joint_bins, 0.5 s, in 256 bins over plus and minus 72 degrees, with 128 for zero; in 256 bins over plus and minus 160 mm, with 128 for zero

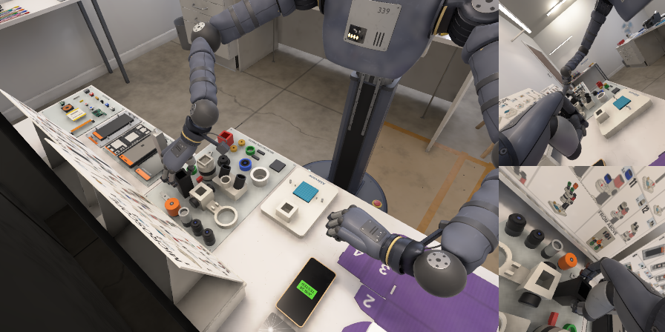R joints 61 44 -77 88 31 -71 61, 636 -289 75, -4 -20 -98, 98 -21 0, 35, tips 15 22 124, 23 72 125, 6 72 125, -10 40 63, -21 39 57. L joints 60 36 -61 55 132 -86 -95, 572 167 147, -11 -49 -87, 18 85 -50, 0, tips 21 -44 80, 18 -47 124, 6 -44 74, -10 -40 66, -22 -39 60. Torso joints 742. Base. Camera 942 232 754, -50 -42 -75, -59 80 -5

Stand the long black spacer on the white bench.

133 130 132 134 133 120 124 53 128 128 128 128 127 128 128 127 128 128 128 125 128 128 126 128 128 128 128 128 128 128 0 128 128 128 128 128 128 128 128 128 128 128 128 128 128 128 128 128 128 128
